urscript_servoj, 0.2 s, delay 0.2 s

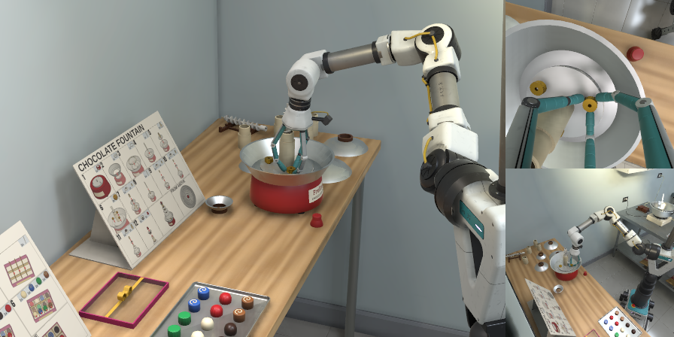R joints 32 127 -53 91 -63 65 108, 307 -706 126, 5 -15 -99, 70 71 -7, 25, tips 0 -18 198, 17 9 199, -17 10 199. Torso joints 271. Base. Camera 752 1331 1078, -15 -90 -42, -99 16 0
servoj([0.5621, 2.2251, -0.9182, 1.5959, -1.0952, 1.1331, 1.8879])
rq_move(219)
set_thumb([0.000, -0.018, 0.198])
set_index([0.017, 0.009, 0.199])
set_middle([-0.017, 0.010, 0.199])
set_torso([0.271])
set_base([0.000, 0.000, 0.0000])

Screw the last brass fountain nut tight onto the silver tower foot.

servoj([0.5813, 2.2237, -0.9277, 1.6037, -1.0996, 1.1253, 1.7994])
rq_move(254)
set_thumb([0.000, -0.007, 0.195])
set_index([0.000, 0.000, 0.194])
set_middle([-0.002, 0.001, 0.194])
